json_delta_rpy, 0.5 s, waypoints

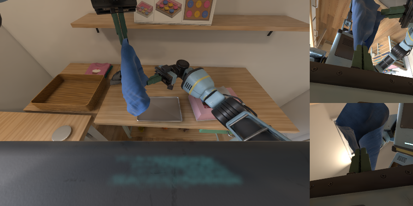R 450 28 267, -59 80 8, -81 -59 1, 2. L 433 94 443, -48 -16 -87, 30 -95 1, 2. Base. Head 0 52. Camera 91 0 572, 62 0 -79, 0 -100 0

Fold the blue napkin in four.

{"right": {"position": {"x": 11.2, "y": -29.5, "z": 20.0}, "rotation": {"roll": -11.2, "pitch": -7.4, "yaw": -7.2}, "grip": 0.00}, "left": {"position": {"x": 11.1, "y": 4.7, "z": -5.3}, "rotation": {"roll": 1.6, "pitch": -2.9, "yaw": 13.3}, "grip": 0.00}, "base": {"forward": 0.0, "left": -0.1, "turn_left": 0.0}, "head": {"pan": -0.1, "tilt": 0.0}}
